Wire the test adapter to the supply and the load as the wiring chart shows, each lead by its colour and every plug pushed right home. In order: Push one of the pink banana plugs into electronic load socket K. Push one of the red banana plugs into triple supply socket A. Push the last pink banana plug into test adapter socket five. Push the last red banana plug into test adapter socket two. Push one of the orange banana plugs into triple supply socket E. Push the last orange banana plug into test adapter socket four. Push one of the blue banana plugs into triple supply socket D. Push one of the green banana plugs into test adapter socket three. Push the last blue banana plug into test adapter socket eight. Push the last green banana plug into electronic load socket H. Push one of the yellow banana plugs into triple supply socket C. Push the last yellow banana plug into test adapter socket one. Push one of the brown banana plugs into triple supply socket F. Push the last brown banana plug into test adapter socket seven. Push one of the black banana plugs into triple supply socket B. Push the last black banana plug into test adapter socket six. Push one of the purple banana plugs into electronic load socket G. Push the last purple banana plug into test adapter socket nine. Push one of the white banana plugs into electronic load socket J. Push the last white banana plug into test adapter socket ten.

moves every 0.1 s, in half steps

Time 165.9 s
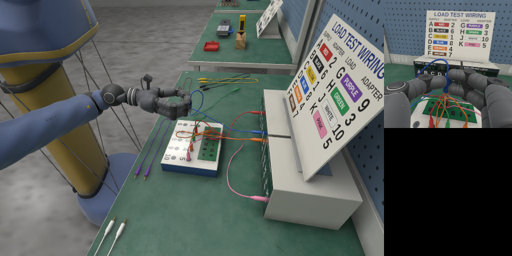C540 R492601399599512491491500400002t500485659i515509660m485511661e385566305

R461526504498508492500e429558530
R464524505498508492500e435550527
R463526503499508494500e437546527
R461546504499508494500e438546532
R463574503498508492500e439548538
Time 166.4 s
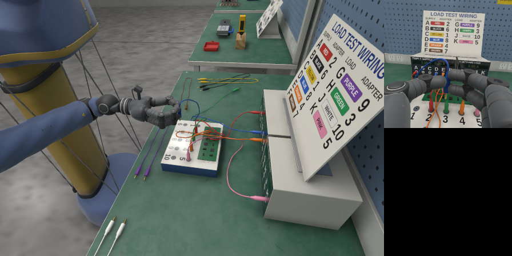C540 R482611400599506484484500401002t500485659i515509660m485511661e368581314

R474576503e446540534
R489560504501502497500e452528526
R497534502e470512513
hold
R498498501
hold
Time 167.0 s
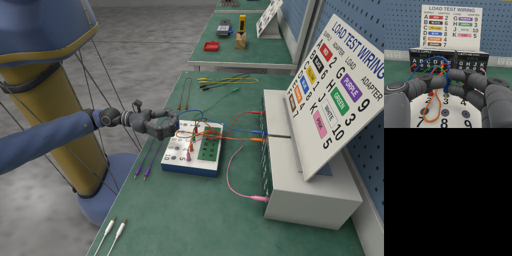C540 R480622400598504483483500401002t500485659i515509660m485511661e358588320

R498498501
R498514504497500499500e485506506
R498536504496500498500e467516519
R497542502496500498500e458520523
R498536501e458518523
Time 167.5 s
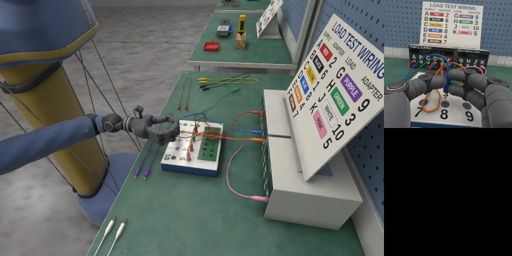C540 R480630400598502483483498402002t500485659i515509660m485511661e352592324

R501526502e466512517
R501518502e477506511
Re486502504
R498502501
hold
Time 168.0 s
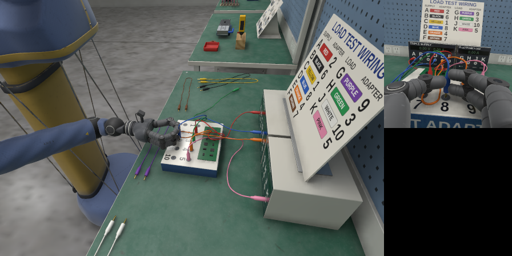C540 R480633400598502483483498402002t500485659i515509660m485511661e347594328

hold
hold
R498500501t500513492e492500502
R498506501e483504507
R497510502e480506509
R497512502e480504509
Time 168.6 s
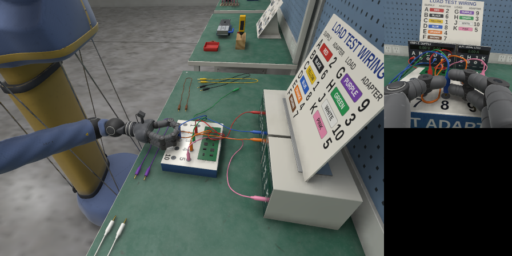C540 R480635400598502483483499402002t500485659i515509660m485511661e344595329

R498510501e486502508
R498512501
R497514502
R497516502
R498516501
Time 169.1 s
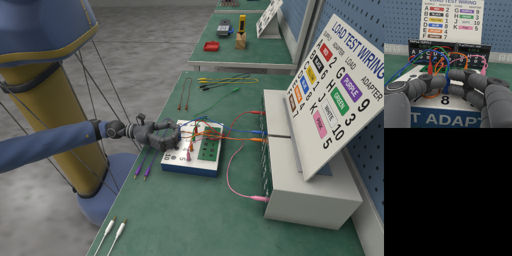C540 R480637400598501483483499402002t500485659i515509660m485511661e342596331

R498518501498500501500
R499498503500500500500
R498498501
hold
hold
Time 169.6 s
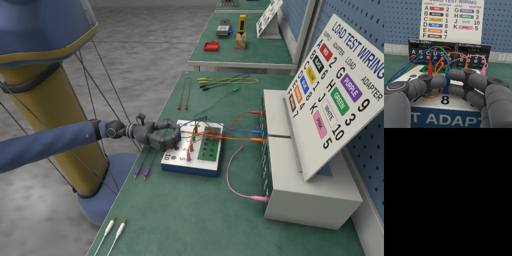C540 R480637400598502483483499402002t500485659i515509660m485511661e342596331

hold
hold
R498498501500500500500
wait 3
Rt500511493m500490495
Rt500505497i500496498m500495498
Rt500499500i500501500m500501500
Rt500498500i500502500m500502500
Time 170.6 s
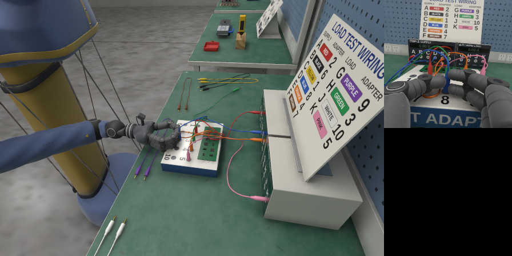C540 R480637400598502483483499402004t500484659i515510660m485512661e342596331

Rt500497500i500504500m500503500
Rt500496500i500505500m500505500
Rt500494500i500508500m500508500
Rt500497500i500506500m500508500
Rt500500499
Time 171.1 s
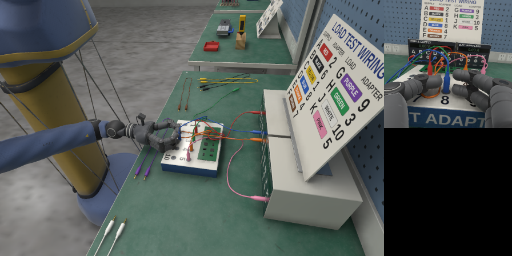C540 R480637399598502482483499402017t500479659i515518660m485519660e342596331

Rm500504500
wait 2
Rm500500499
hold
Rm500499500
Rt500498500i500502499m500501500
R482496506e478498501
R459494510497500499500i500502500m500501500e448498510
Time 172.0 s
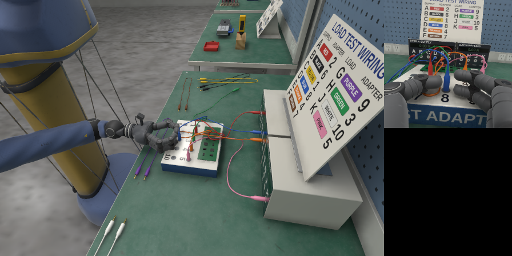C540 R478637400598502483483498402020t500478658i515520660m485521660e340596332

R453476511e446490504
R465456507500500500500
R483426503503498501500m500499500
R495400503e509464456
R505402509502488508500e535442429
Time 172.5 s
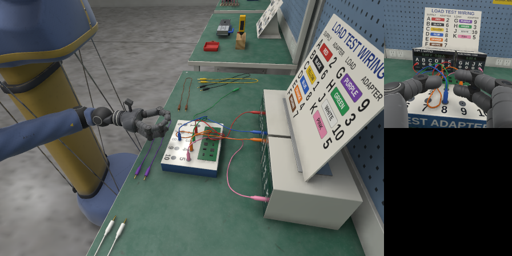C540 R472619401599504485485499401020t500478658i515521660m485521660e333591328

R515426514503476517500e549412402
R520446518501468522500e555390392
R518466522499464526500
R518482522496462525500
R519490524496460525500
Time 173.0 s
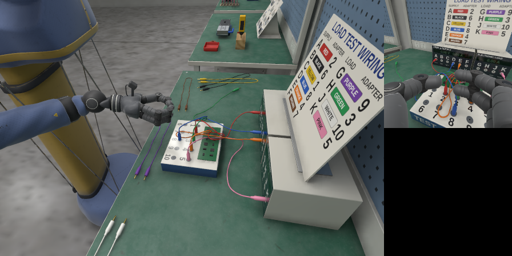C540 R477609407596525514515498401020t500478658i515521660m485520660e347565303

R520492523497460527500
R519492521493462527500
R518492519489462525500
R517492520489462525500
R518492519489462525500
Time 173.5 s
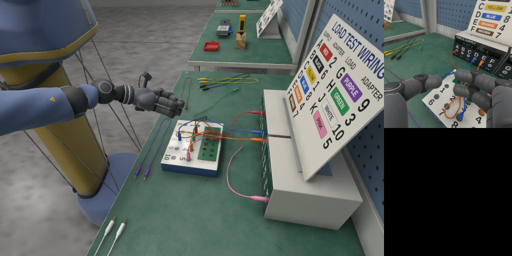C540 R482608414579547540546498411020t500478658i515521660m485520659e364534287

R520494518489462525500
R520494518486464524500
R520492518484464523500
R521492520483464522500
R521494520483464522500
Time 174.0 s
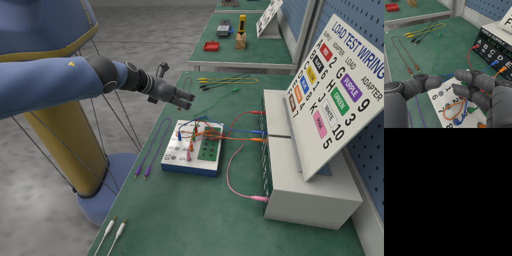C540 R486608419553566554572498431020t500478658i515521660m485520659e376527286

R520492523481464518500
R523492524480466517500
R521492525478466518500
R522492526477466516500
R523492528476464514500
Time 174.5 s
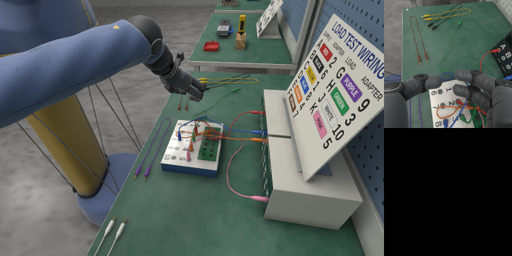C540 R491607425526581553590499457020t500478658i515521660m485520660e400538294

R526492533473460513500
R528492537469458511500
R527492538468458509500
R526494536474460506500e628496576
R526498536479464503500e608478562
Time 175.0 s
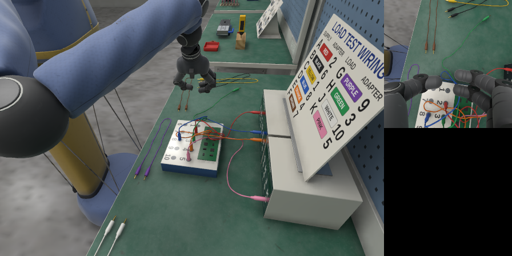C540 R498606433503592538600499494020t500478658i515521660m485520659e434543313

R523500535482468501500e595458551
R523500535484468500500e591442549
R526500536484468500500e589436550
R539508554485456497500e603436574
R556516576485440497500e619436604
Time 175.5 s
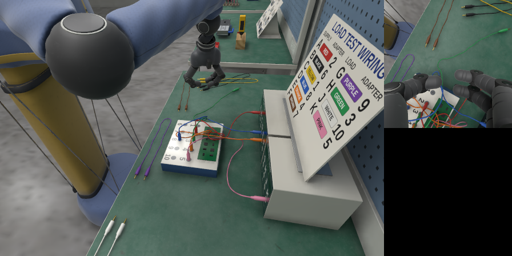C540 R507609445493597524595499531020t500478658i515521660m485520659e460529328

R568522592486430496500e619448628
R571524598490428494500e604460634
R566524593491432493500e588460631
R564522590492434491500e580436629
R561522589494434490500e573410633
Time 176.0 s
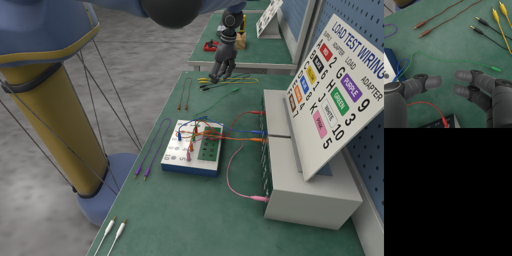C540 R526616469486599508557501582020t500478658i515521660m485520660e488514365

R564522590497434490500e562418638
R567524591498432489500e548458641
R568528592498430489500e532486639
R569526594500430488500e525490638
R567528595502430487500
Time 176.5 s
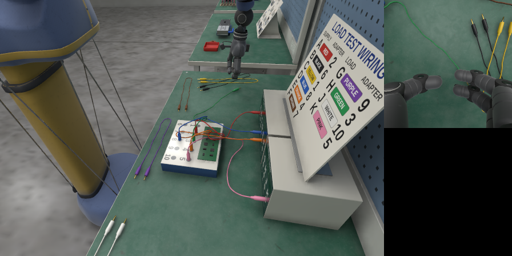C540 R545624494491600499494500600020t500478658i515521660m485520659e500501403

R566526593502430487500
R561526589502434487500
R552522576503444489500
R536516558504458491500
R520510535503474494500
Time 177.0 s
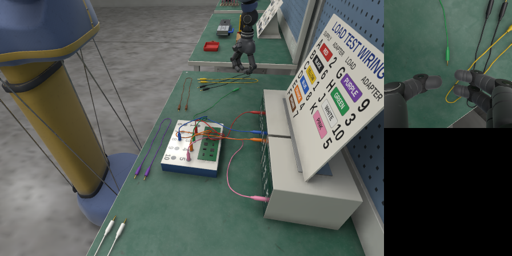C540 R560630513499600499446500584020t500478658i515521660m485520660e501501433

R506504515
R499500503502498499500
hold
hold
hold
hold
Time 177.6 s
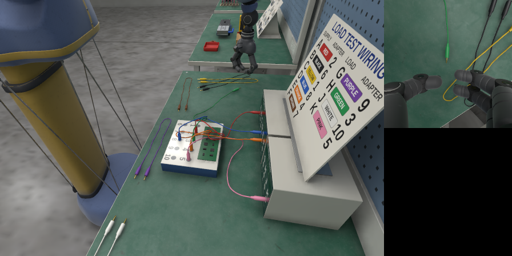C540 R561631514499600500444500583020t500478658i515521660m485520660e501501434

R497500502
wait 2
R497498502
hold
R496500500
R486512492501500497500
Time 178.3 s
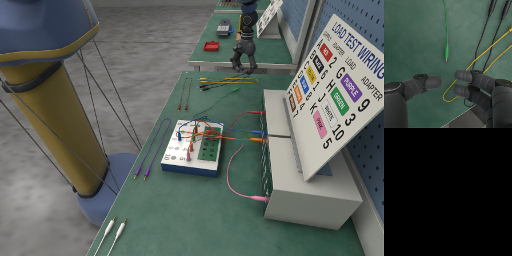C540 R560631514499600500444500583020t500478658i515521660m485520660e501502434

R473530481502500496500
R458550469503500494500e501526446
R450562462505500493500
R458568469
R475566482503500498500
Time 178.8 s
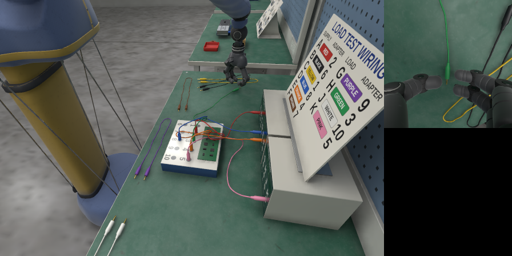C540 R551645506504600502444500583020t500478658i515521660m485520659e501509420

R489550497
R496532500
R498512501
R497502499
hold
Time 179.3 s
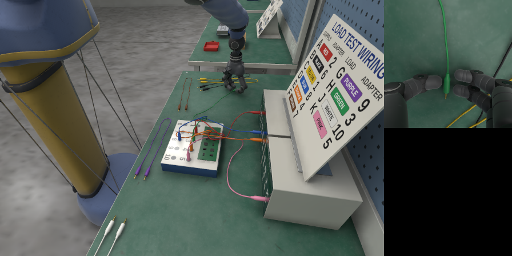C540 R550654505504600503444500583020t500478658i515521660m485520659e500514419

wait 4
R499496503
hold
hold
R498498501
hold
Rt500505500i500495500m500496500
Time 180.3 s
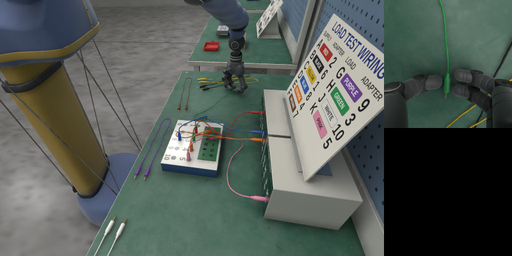C540 R550654505504600503444500583020t500478658i515521660m485520660e500514419

hold
Ri500495500m500496500
Rt500503500i500495500m500496500
Rt500503500i500495500m500496500
Rt500503500i500495500m500496500
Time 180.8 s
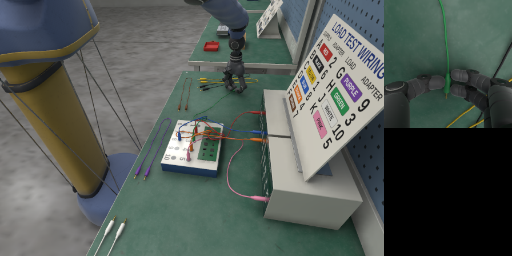C540 R550654505504600503444500583008t500484658i515513660m485515660e500514419

Rt500504500i500495500m500496500
Rt500499500i500495500m500496500
Rt500502498i500498498m500498499
Ri500499498
Rt500505498i500498499m500498499
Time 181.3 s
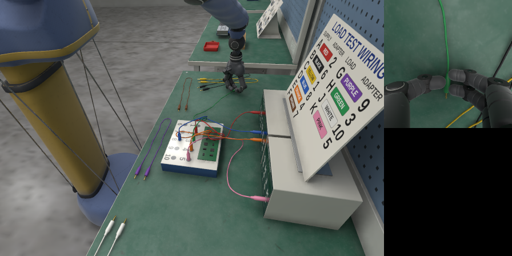C540 R550653505504600503444500583004t500485658i515510660m485512660e500514419

hold
Ri500497499m500497498
Rm500496498
hold
R501488502t500505497i500496498m500495498
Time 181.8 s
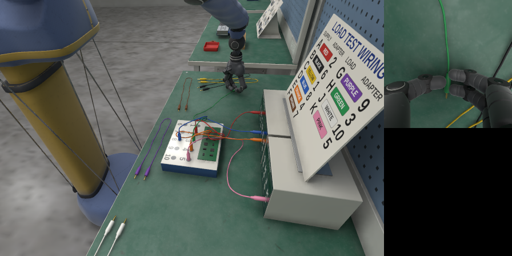C540 R550653505504600503444500583004t500485658i515510660m485513660e500514419

R504466502
R507444491497502499500t500506497i500495498m500494497e505464493
R502436468498506501500e506458471
R494444439500512500500t500507496i500494497m500493496e502466436
R487460403500516500500e495476405
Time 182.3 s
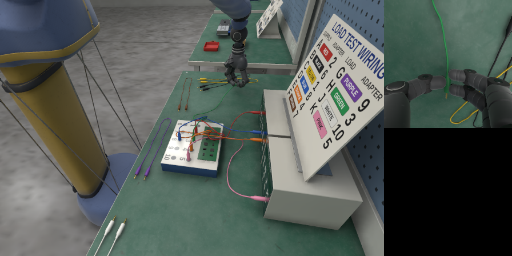C540 R551641498505600502448501585003t500485659i515510660m485513660e501505410

R480474382499518503500t500509495m500492496e488484393
R478478376499518503500e481486384
R478476376501518502500i500493496e477484386
R477476377499520503500
R478474379498520501500t500510494i500492495m500491495
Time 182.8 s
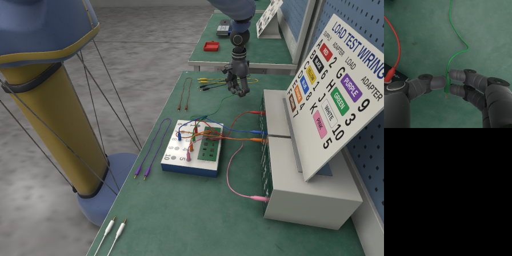C540 R545635465505600502463500593003t500485659i515510660m485513660e495500378

R477476377498520501500
R478476376499518503500t500511493i500491495m500490494e456482396
R478476376499518503500e454480402
R478476376499520503500e448486403
R476478375499520503500e445490407
